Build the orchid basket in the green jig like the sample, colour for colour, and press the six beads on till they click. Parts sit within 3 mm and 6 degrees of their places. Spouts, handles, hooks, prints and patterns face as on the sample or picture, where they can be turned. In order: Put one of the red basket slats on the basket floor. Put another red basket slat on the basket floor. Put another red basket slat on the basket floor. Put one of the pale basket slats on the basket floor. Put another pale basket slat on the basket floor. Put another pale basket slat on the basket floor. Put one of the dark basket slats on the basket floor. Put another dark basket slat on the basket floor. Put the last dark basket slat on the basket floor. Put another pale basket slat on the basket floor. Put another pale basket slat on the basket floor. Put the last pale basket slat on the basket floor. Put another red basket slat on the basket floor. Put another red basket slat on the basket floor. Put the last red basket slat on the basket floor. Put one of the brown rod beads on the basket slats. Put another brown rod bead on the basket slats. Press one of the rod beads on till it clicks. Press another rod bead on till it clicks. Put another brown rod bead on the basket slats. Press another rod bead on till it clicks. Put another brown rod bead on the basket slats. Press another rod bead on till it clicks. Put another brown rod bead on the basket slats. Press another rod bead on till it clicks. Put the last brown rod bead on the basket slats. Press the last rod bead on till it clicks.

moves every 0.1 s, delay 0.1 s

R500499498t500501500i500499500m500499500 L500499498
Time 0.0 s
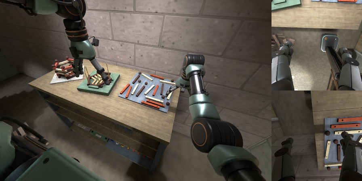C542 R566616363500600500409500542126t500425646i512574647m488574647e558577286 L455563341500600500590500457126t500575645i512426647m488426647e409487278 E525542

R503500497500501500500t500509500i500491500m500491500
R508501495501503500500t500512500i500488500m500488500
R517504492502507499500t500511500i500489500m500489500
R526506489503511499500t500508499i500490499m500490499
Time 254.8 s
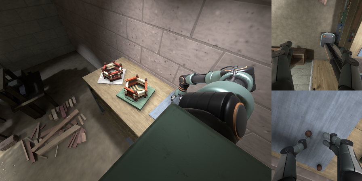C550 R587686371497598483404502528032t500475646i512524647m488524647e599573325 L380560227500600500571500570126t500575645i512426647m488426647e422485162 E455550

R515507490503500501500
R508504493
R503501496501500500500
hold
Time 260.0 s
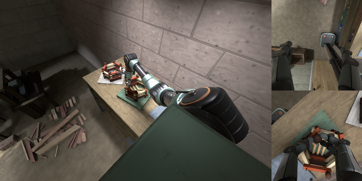C550 R484659401487599497477500597016t500483645i512517646m488516646e533607335 L381560227500600500571500570126t500575645i512426647m488426647e423485161 E455550

Rt500507498i500494498m500497499
Rt500506498
hold
Rm500497499
Rt500505498i500495498
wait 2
R498499497
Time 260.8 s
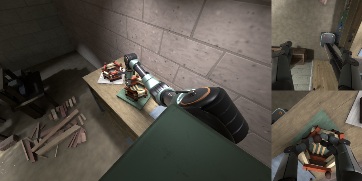C550 R484659401487599497477500597017t500483645i512517646m488516646e533607335 L381560227500600500571500570126t500575645i512426647m488426647e423485162 E455550

R495499495
R494500494
R495501495
R497501497
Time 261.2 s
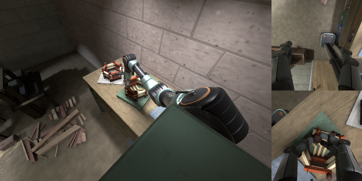C550 R482659399487599497477500597017t500483645i512517646m488516646e532608334 L381560227500600500571500570126t500575645i512426647m488426647e423485162 E455550

R499502498
R500502499
R501503499
R501502499
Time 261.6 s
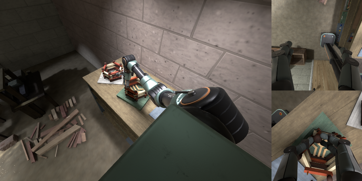C550 R481660399487599497477500597017t500483645i512517646m488516646e532608333 L381560227500600500571500570126t500575645i512426647m488426647e423485162 E455550

R501502498
hold
R501500499
Rt500506498i500494498m500496499
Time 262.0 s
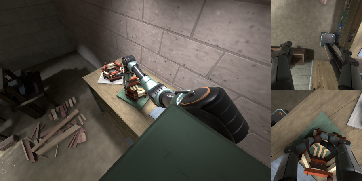C550 R481661399487599497477500597017t500483645i512518646m488516646e531608333 L381560227500600500571500570126t500575645i512426647m488426647e423485161 E455550

hold
hold
R500502499
R500504499t500505499i500495499m500497499
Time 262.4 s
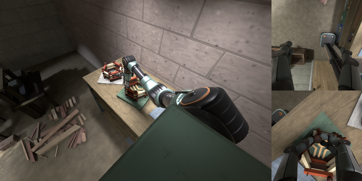C550 R481662399487599497477500597016t500483645i512518646m488516646e532608333 L381560227500600500571500570126t500575645i512426647m488426647e423485161 E455550

R501503499t500502500i500498500m500499500
Rt500499500i500501500m500501500
Rt500498500i500502500m500502500
Rt500497500i500503500m500503500
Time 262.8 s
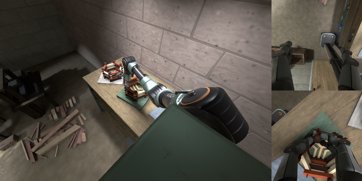C550 R481663399487599497477500597019t500482646i512518646m488517646e531609333 L381560227500600500571500570126t500575645i512426647m488426647e423485162 E455550

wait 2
Rt500498500i500499500m500502500
R500498499i500499500
R501493499i500500501
R501488499t500505500i500497500m500496500
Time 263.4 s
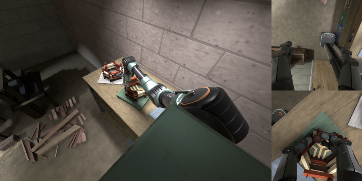C550 R481663399487599497477500597024t500479646i512520646m488520646e531609333 L380560227500600500571500570126t500575645i512426647m488426647e423485162 E455550

R502488499i500495500m500495500
R502490500t500506500i500494500
R502494500t500506500i500495500m500495500
Rt500506500i500495500m500495500
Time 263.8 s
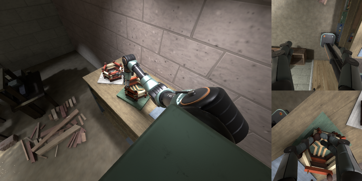C550 R482659399487599497477500597016t500483646i512516647m488517647e532608334 L381560227500600500571500570126t500575645i512426647m488426647e423485162 E455550

R501500499t500506500i500495500m500495500
R501501499t500506500i500495500m500495500
R500503499t500506500i500495500m500495500
R500504499i500494500m500495500
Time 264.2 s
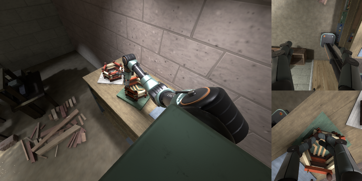C550 R482659399487599497477500597004t500490646i512511647m488511647e532608334 L381560227500600500571500570126t500575645i512426647m488426647e423485162 E455550

R501507499t500501500i500499500m500499500
R501512498t500506497i500495498m500496498
R501516498
R501519498
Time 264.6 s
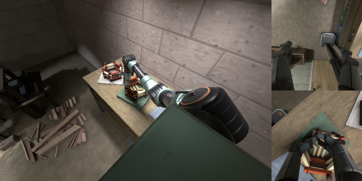C550 R481660400486599498477499597001t500492646i512509647m488510647e531608334 L380560227500600500571500570126t500575645i512426647m488426647e423485162 E455550

R501521498
R501523498
hold
hold
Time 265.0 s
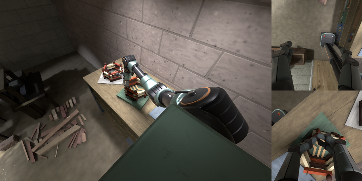C550 R481660402485599499477497597001t500491645i512509646m488510646e530608336 L380561228500600500571500571126t500575645i512426647m488426647e422485165 E455550

R502516498
R502510498
R501503498
R501497498i500496499
R503492498t500501498i500500499m500500499
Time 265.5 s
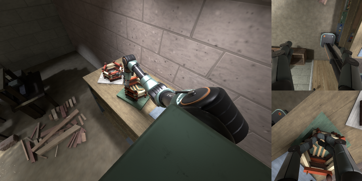C550 R481660400486599497477500597001t500492646i512509647m488510646e532608334 L380560227500600500571500570126t500575645i512426647m488426647e423485162 E455550

R505488497t500490500i500509500m500508500
R511486496500501500500t500481501i500516501m500515501
R519486496499502499500t500482501i500515501m500514501
R530490496498503499500
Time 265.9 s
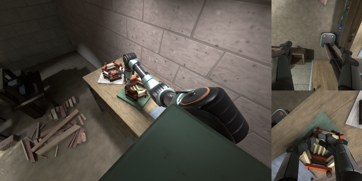C550 R484656399487599497477500597012t500485645i512515646m488515646e535608334 L381560227500600500571500570126t500575645i512426647m488426647e424485161 E455550

R540494495498504499500
R550499494498504499500
R559501493497505498500
R562503492496505498500
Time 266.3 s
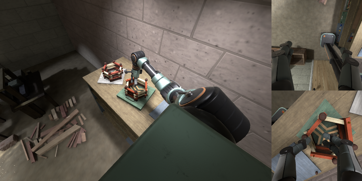C550 R500653397488599495483503598032t500475645i512524647m488523647e551607334 L381560227500600500571500570126t500575645i512426647m488426647e423485161 E455550

R563505492496505498500
R561507493496505497500
R561508494496505497500
R561511494496505497500
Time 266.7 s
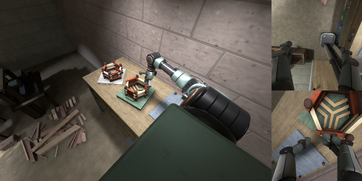C550 R531656394492599490492510599032t500475645i512524647m488524647e580593332 L380560227500600500571500571126t500575645i512426647m488426647e423485162 E455550

R559513493496505497500
R559515492496505497500
R558516492496505497500
R558518490497505497500
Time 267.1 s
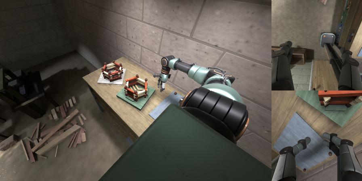C550 R554662391495599485499515599032t500475645i512524647m488524647e590582331 L380560227500600500571500571126t500575645i512426647m488426647e423485162 E455550

R558519489497504496500
R558518487498504496500
R557518484499505496500
R557516482500505495500
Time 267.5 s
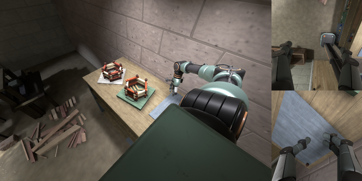C550 R583671386499598480508520598032t500475645i512524647m488524647e596574329 L380560227500600500571500570126t500575645i512426647m488426647e423485162 E455550

R557515480500505495500
R557513478501505495500
R555512477502504496500
R555512476502504496500
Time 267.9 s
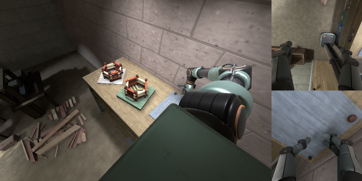C550 R605678379504598481516519597032t500475645i512524647m488524647e598572327 L380560227500600500571500570126t500575645i512426647m488426647e422485162 E455550

R555512474503505496500
R553511472504505496500
R552512469505504496500
R546511470506503496500
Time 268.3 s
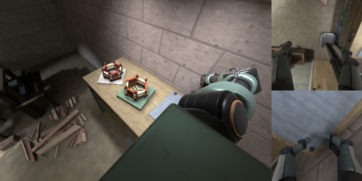C550 R632684367509599485524512596032t500475645i512524647m488524647e603574320 L380560227500600500571500571126t500575645i512426647m488426647e422485162 E455550

R539509471506503497500
R530507475506502497500
R522506481505501498500
R513504487503501499500
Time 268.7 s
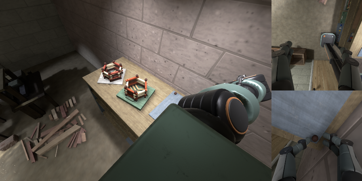C550 R648688356513599494528502596032t500475645i512524647m488524647e607575313 L380560227500600500571500571126t500575645i512426647m488426647e422485162 E455550

R506501493
R503500496501500499500
hold
R499499499500500500500
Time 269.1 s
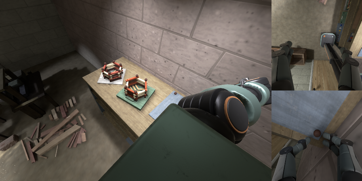C550 R651689353513599496529500596032t500475645i512524647m488524647e607575312 L380560227500600500571500570126t500575645i512426647m488426647e422485162 E455550

hold
hold
R499502500
R499505500
R500508500
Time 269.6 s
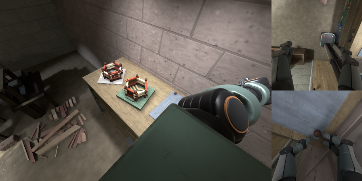C550 R651690353513599496529500596032t500475645i512524647m488524647e607576312 L380560227500600500571500570126t500575645i512426647m488426647e422485162 E455550

R499511499t500503500i500497500m500498500
R499511499t500504499i500496499m500496499
R499509499t500502500i500497500m500497500
R499506499t500504500i500495500m500495500
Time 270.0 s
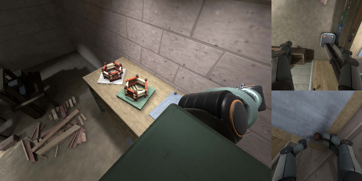C550 R650695353513599496529500596029t500477645i512522647m488522646e605584310 L380560227500600500571500570126t500575645i512426647m488426647e422485162 E455550

R499504499t500503501
R500501499t500504500i500495500m500495500
Rt500504500
Rt500507498i500495499m500495499
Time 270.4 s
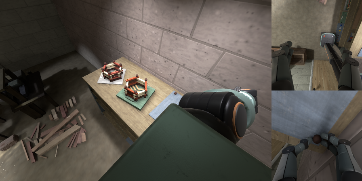C550 R650697353513599496529500596021t500480645i512518647m488518647e603587310 L380560227500600500571500570126t500575645i512426647m488426647e422485162 E455550

Rt500512495i500491496m500490496
R500498499
R500494500t500510496i500492497m500489496
R500489500i500493498m500490497
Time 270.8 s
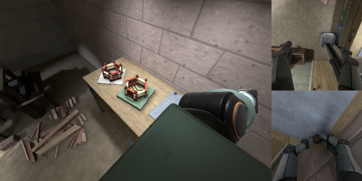C550 R650696353513599496529500596016t500483644i512515645m488517646e604586310 L380560227500600500571500570126t500575645i512426647m488426647e422485162 E455550

R497484502500499500500t500509497
R493482505499497500500
R484483511498495501500
R475486518497492502500
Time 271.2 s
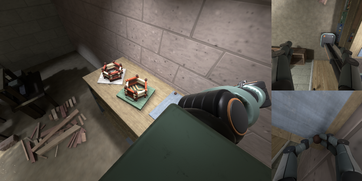C550 R648690356513599495526501597016t500483645i512515646m488516646e606575314 L380560227500600500571500570126t500575645i512426647m488426647e422485162 E455550

R466490525496489502500t500509497i500495498m500491497
R458492531496487502500t500508497
R452493534496485503500m500492497
R450493534496484503500i500495499
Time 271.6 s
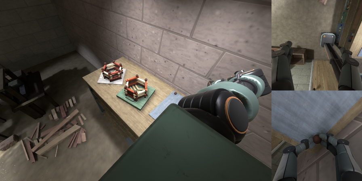C550 R632686367511599492508507599016t500482645i512515646m488516646e603572321 L380560227500600500571500570126t500575645i512426647m488426647e422485162 E455550

R449491532497484503500
R447488530498484503500
R446485528499484503500
R445483526499484503500t500507498
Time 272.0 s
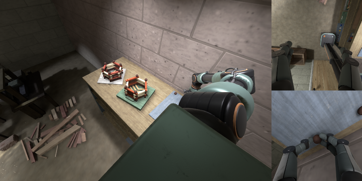C550 R612683380510599490486512598016t500482645i512515646m488516646e599575324 L380560227500600500571500570126t500575645i512426647m488426647e422485162 E455550

R446482523500485503500
R446481521501485503500i500496498
R445479520501485502500m500493498
R446478519501486502500t500507498i500496499
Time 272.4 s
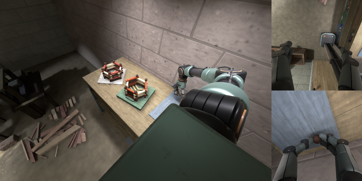C550 R584674393508599492460511591016t500482645i512515646m488516646e594580329 L380560227500600500571500570126t500575645i512426647m488426647e423485162 E455550

R446478518502486502500
R444477518502485502500
R445477517502485501500
R444477518503485501500t500506498i500497499m500494498
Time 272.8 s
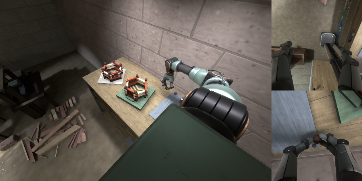C550 R563666400507600495443508582016t500482645i512515646m488516647e586587331 L380560227500600500571500570126t500575645i512426647m488426647e423485162 E455550

R444476518503485502500t500505498
R444476518503485502500
R444477518503485501500
R444478518503485500500
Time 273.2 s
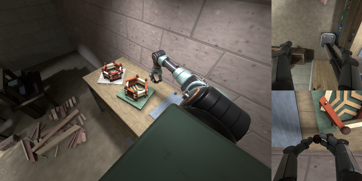C550 R536655410505600501424503565017t500482645i512515646m488516647e563598338 L380560227500600500571500570126t500575645i512426647m488426647e423485162 E455550

R444477518503485500500
R445477518503486500500
R445476518503487500500
R447477516503488500500
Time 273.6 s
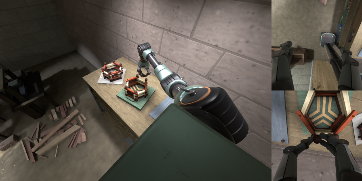C550 R514646418504600505412501548017t500482645i512515646m488516647e544598342 L380560227500600500571500570126t500575645i512426647m488426647e423485162 E455550

R451478514504489500500
R457480512504492500500
R466484509503494499500
R475488505503496499500
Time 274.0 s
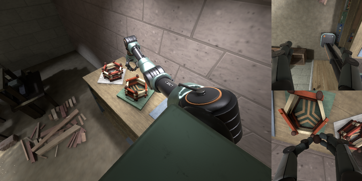C550 R492637425504599510406500534017t500482645i512515646m488516647e523588346 L381560227500600500571500570126t500575645i512426647m488426647e424485161 E455550

R484492503502497500500
R492495502
R498497500501500500500
hold
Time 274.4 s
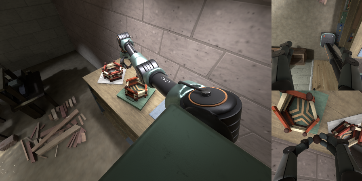C550 R483634427504599513404500529017t500482645i512515646m488516647e515581347 L381560227500600500571500570126t500575645i512426647m488426647e424485161 E455550

hold
hold
hold
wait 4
R502501498 L501501499
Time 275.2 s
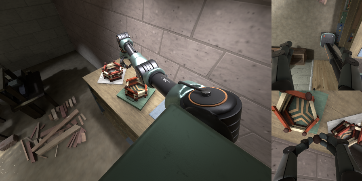C550 R483634427504599513404500529017t500482645i512515646m488516647e515581347 L381560227500600500571500570126t500575645i512426647m488426647e423485161 E455550

R502506498e499505500 L501507499e499507503
R501514499e498513501 L501515498e500515503
R500521499e498519501 L501521499e499521502
R500525499e498520500 L500525499e497522502
